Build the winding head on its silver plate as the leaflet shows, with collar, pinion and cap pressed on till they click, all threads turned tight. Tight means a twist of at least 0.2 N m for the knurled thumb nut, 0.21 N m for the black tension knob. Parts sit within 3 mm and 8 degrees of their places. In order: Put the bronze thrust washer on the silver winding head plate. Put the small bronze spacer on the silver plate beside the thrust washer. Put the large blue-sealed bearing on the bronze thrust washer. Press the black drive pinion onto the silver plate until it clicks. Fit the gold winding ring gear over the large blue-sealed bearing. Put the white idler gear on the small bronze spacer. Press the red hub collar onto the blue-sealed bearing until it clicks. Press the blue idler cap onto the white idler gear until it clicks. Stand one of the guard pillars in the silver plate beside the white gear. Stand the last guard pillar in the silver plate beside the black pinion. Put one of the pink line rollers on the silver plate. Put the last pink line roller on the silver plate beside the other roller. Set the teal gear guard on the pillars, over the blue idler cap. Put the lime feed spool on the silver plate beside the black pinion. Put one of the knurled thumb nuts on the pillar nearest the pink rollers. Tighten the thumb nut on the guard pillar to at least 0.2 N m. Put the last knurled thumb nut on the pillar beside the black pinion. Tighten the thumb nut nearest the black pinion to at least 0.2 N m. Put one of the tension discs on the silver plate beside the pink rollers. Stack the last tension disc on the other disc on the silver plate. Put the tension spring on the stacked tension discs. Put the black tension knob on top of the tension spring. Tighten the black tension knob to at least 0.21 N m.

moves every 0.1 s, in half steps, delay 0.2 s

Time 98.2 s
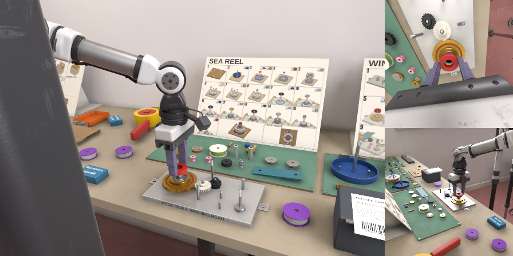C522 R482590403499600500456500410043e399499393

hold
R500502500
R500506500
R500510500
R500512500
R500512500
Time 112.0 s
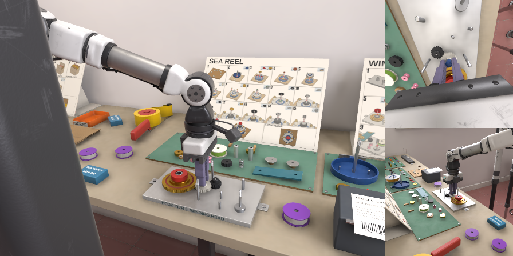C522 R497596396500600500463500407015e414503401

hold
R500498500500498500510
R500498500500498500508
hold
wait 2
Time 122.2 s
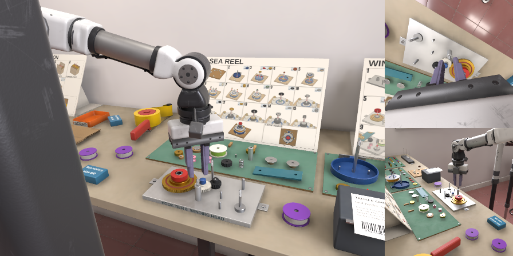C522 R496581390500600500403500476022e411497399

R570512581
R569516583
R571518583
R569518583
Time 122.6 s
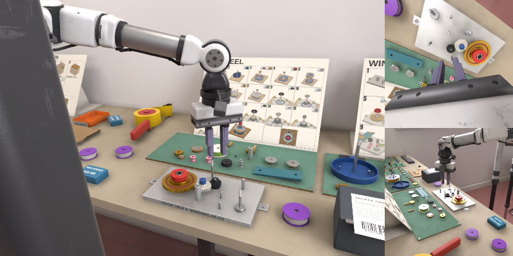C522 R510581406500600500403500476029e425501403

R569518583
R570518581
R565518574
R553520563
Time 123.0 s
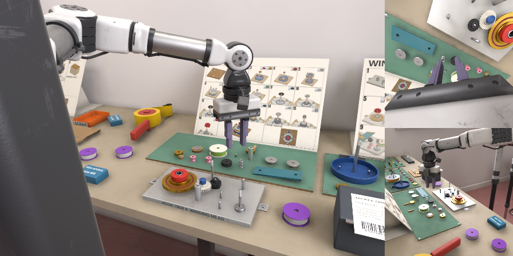C522 R524584423500600499403499476029e440507406

R533522541
R514524521
R505516507
hold
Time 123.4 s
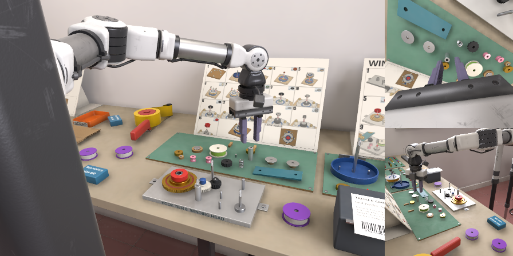C522 R533588433500600500403499476029e450511406

hold
hold
R500506502
R500514502
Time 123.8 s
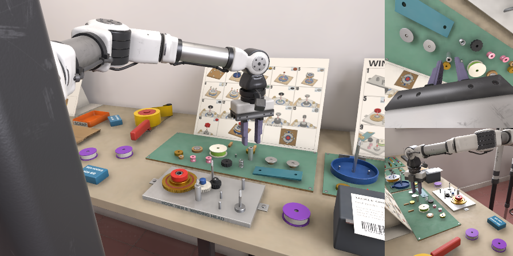C522 R534589434500600500403500476029e450512406

R500528500
R500534500
R500530500
R500522500
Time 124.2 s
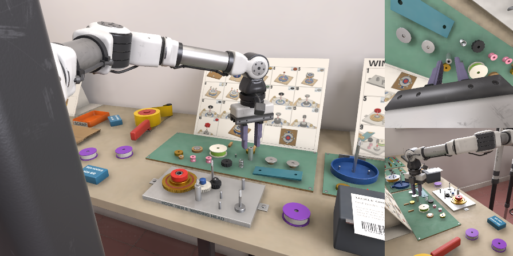C522 R534594434500600500403500476029e451514406

hold
hold
hold
R500500500500500500471
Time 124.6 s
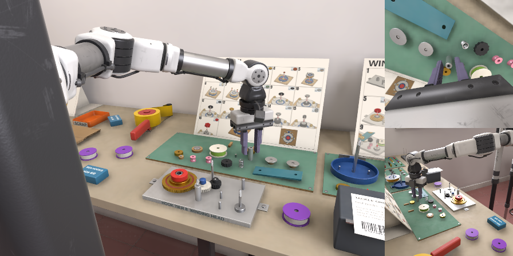C522 R534597434500600500403500476029e451516406

hold
hold
hold
hold
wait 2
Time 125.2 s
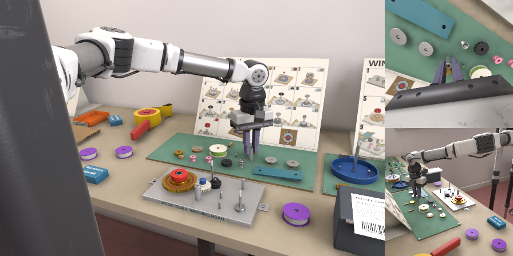C522 R534597434500600500403500476014e451516406

hold
R500486500
R496474497
R477460481
R455454460
R434452442
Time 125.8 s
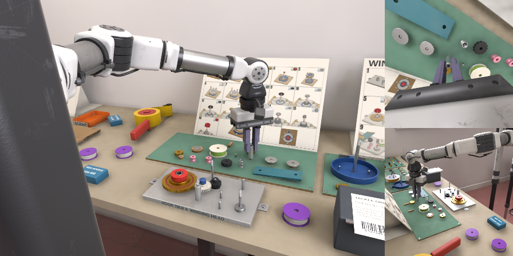C522 R533593434500600500403500476014e449513406

R424456432
R418460429
R418460429
R422464431
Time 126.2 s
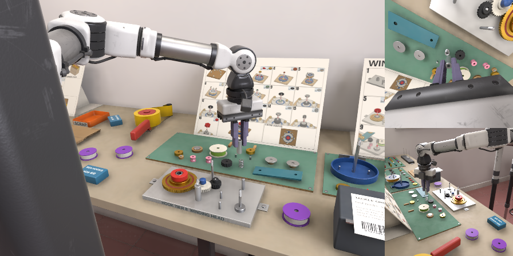C522 R520584422500600501403500476014e431504405

R430472439
R455492460
R480510480
R495516493
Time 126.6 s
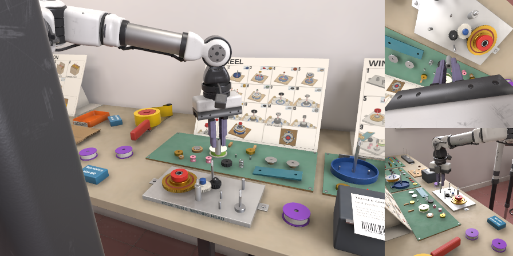C522 R505578409500600501403500476014e417498401

hold
R500500500
hold
hold
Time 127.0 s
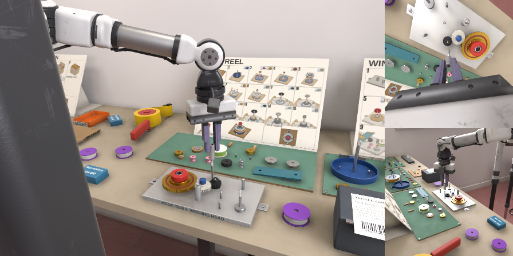C522 R503580407500600500403500476014e417499401

R500502500
R500504500
R500508500
R500510500
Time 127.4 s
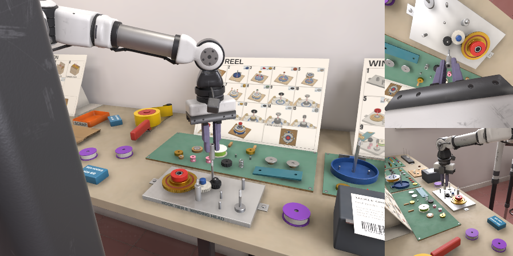C522 R503580407500600500403500476014e417499401

R500512500
R500508500
R500504500
hold
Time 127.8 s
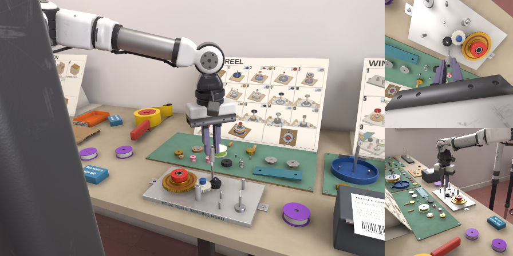C522 R503582407500600500403500476014e417500401

hold
R500506500
R500516500
R500530500
R500540500
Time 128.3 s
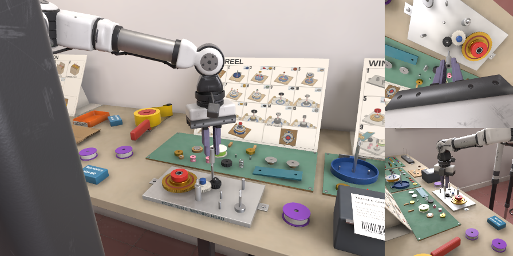C522 R503584407500600500403500476014e417501401

R500546500
R500546500
R500536500
R500522500
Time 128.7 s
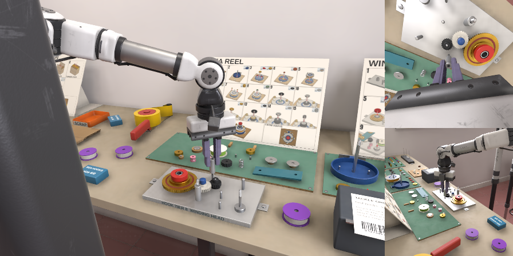C522 R503593407500600500403500476014e418505403

R500510500
hold
hold
R500500500
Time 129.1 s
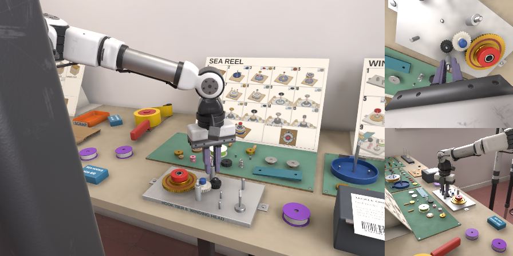C522 R503595407500600500403500476014e419507403

R500500500500500500510
R500500500500500500508
hold
hold
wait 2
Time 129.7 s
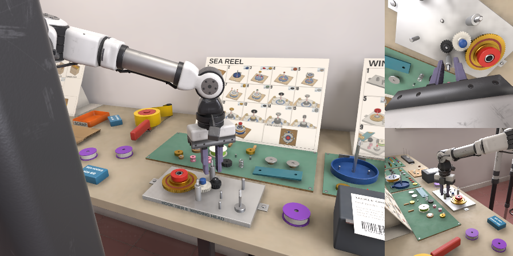C522 R503595407500600500403500476022e419507403

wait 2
R500490500
R500478500
R499460506
R499448516
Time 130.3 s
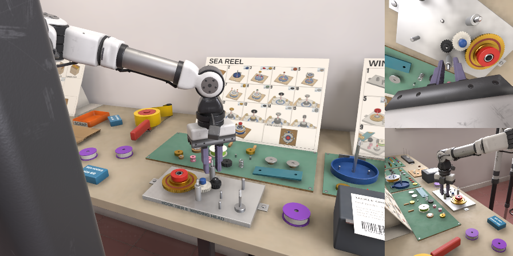C522 R503593407500600500403500476022e418506403

R499456547
R497478577
R496508591
R496528591500500500510
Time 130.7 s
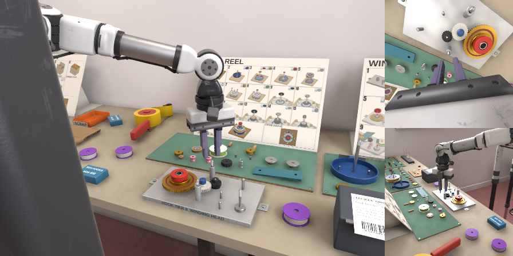C522 R503585418500600500403500476022e418503402

R497542577
R499542559
R500536533
R499526514
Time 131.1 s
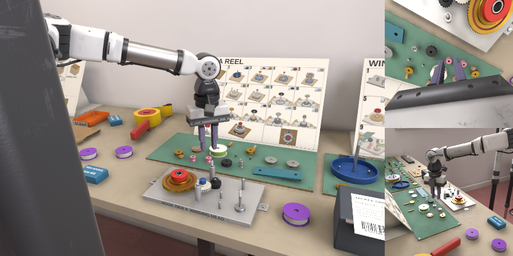C522 R502592432500600499403500476025e421509404

R500514502
R500506500
hold
hold
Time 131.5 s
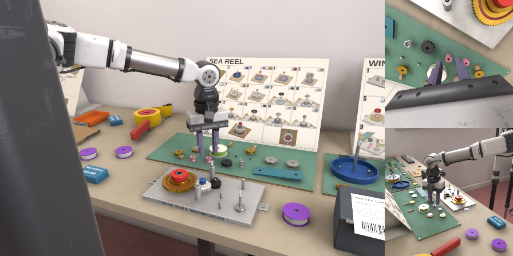C522 R502596433500600500403500476032e422511404

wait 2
R500506500
R500512500
R500524500
R500530500
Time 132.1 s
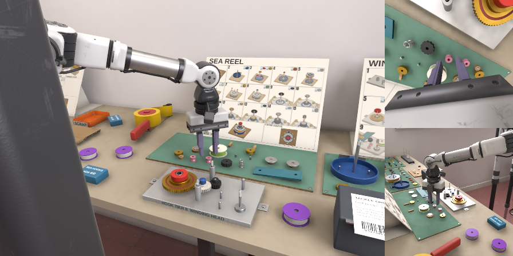C522 R502597433500600500403500476032e422511404

R500528500
R500518500
hold
hold
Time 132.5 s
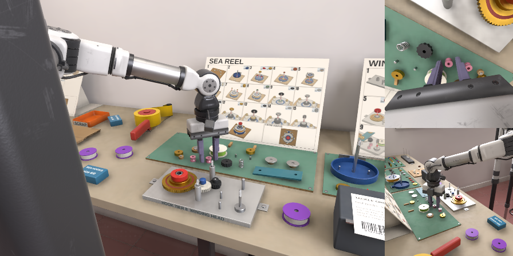C522 R502602433500600500403500476032e422514404

R500500500
R500500500500500500468
hold
hold
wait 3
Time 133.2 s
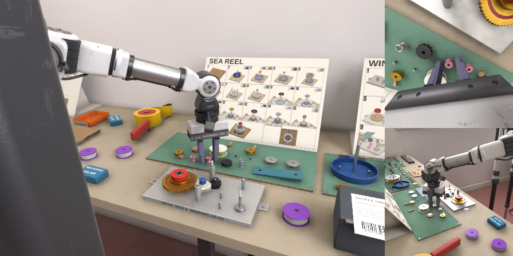C522 R502602433500600500403500476017e423514405

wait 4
R500488500
R500472500
R499444494
R500422482
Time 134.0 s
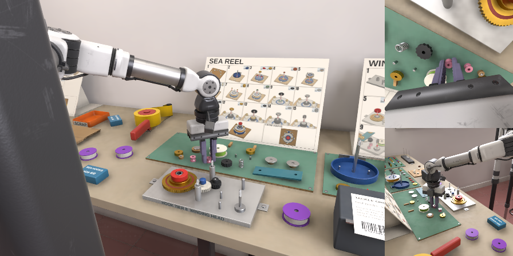C522 R503601433500600500403500476016e422513404

R503416452
R505428424
R505458401
R506484389
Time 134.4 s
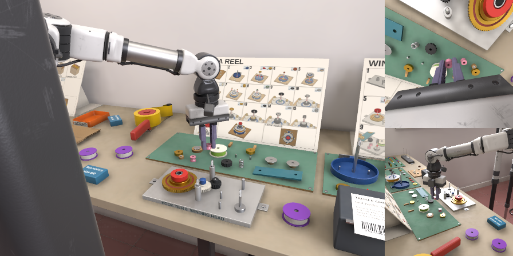C522 R503586427500600501403500476016e419503402

R507506383
R507516383
R507524383
R506526387
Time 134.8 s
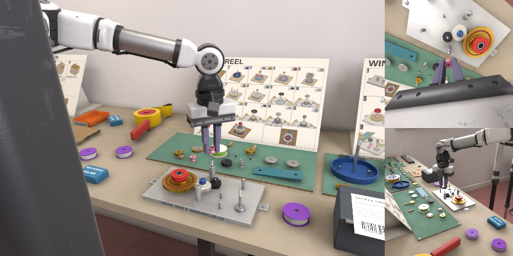C522 R504583404500600501403500476016e418500402

R505532395
R503536411
R503536445
R500532478
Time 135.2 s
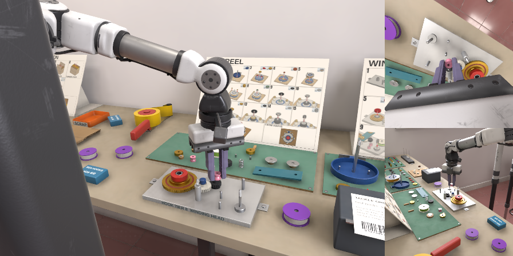C522 R505589382500600500403500476016e423501403

R501518496
hold
hold
R500500500
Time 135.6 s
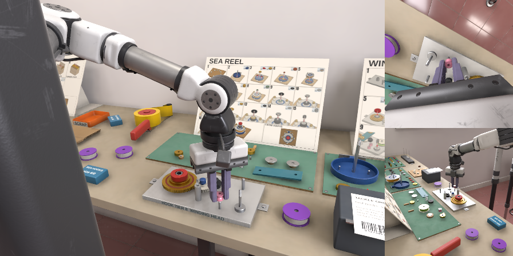C522 R505594377500600500403500476016e425504404

hold
R500502500
R500504500
R500508500
R500512500
R500512500
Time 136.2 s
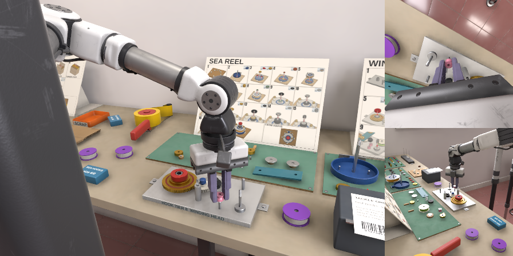C522 R505595377500600500403500476016e425504404

R498512500
R498512500
R500512500
R500512500
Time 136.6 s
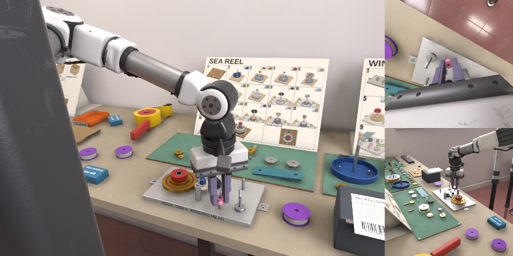C522 R505597377500600500403500476016e426506404

R500512500
R500514500
R500512500
hold
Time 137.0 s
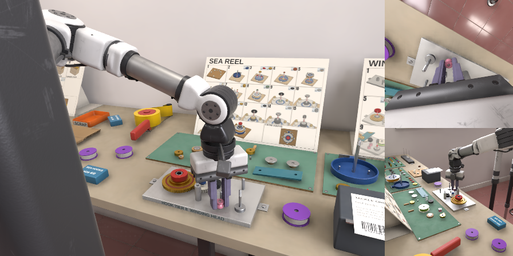C522 R505600377500600500403500476016e426507405

hold
R500500500500500500510
R500500500500500500509
hold
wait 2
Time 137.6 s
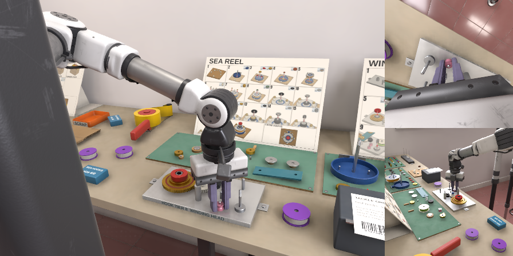C522 R505601377500600500403500476016e427508405

hold
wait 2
R500490500
R500476502
R498454512e481478494
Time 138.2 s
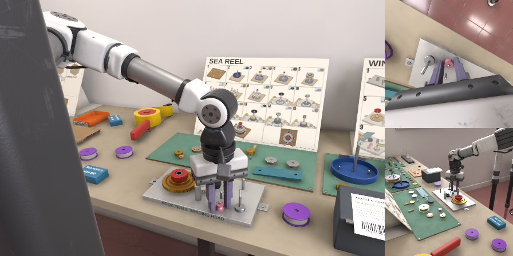C522 R505600377500600500403500476025e426507405

R493440525
R488438553
R481448578
R477462595
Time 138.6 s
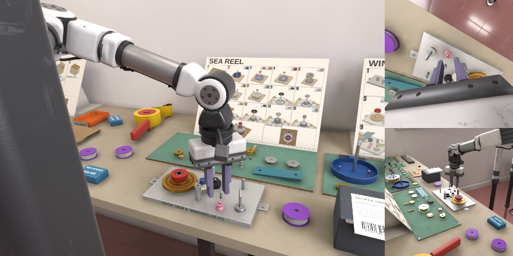C522 R504590383500600500403500476025e421501403

R476476601500500502507
R474488603
R473492605500500500500
R475496605
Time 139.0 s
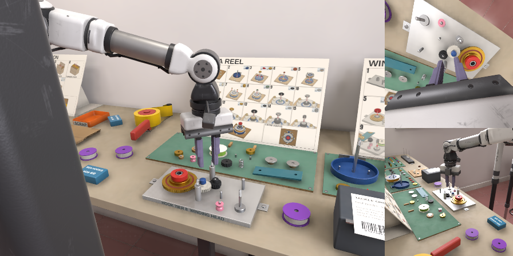C522 R499584403499600500403499476025e413499400

R475502605
R475514603
R475528597
R481544576
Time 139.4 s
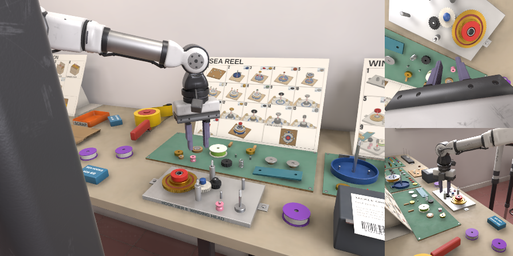C522 R493585427500600499403499476032e411502400

R488556553
R495550527
R498534510
R500516500
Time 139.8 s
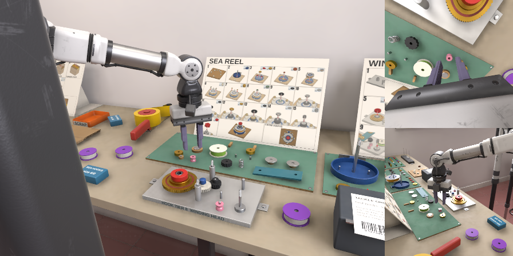C522 R491594436499600499403499476032e412509401

hold
hold
hold
R500506500
